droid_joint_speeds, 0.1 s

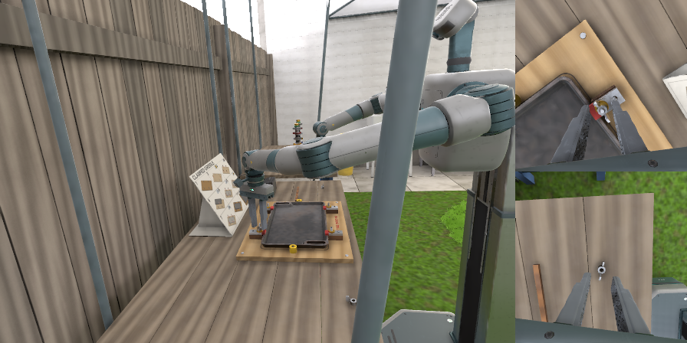R joints 65 82 -84 100 -97 73 120, 474 -586 864, 0 0 -100, -98 19 0, 34. L joints 77 10 -91 61 80 -81 -65, 721 38 852, 0 0 -100, 89 -45 0, 35. Torso joints 752. Base. Camera 487 1111 1372, 20 -94 -27, -98 -18 -8

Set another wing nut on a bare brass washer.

[-0.23, -0.06, -0.06, -0.06, -0.12, -0.35, 0.16, 0.74, 0.12, 0.12, 0.05, 0.24, 0.05, -0.13, 0.10, 0.72, 0.001, 0.000, 0.000, 0.00]
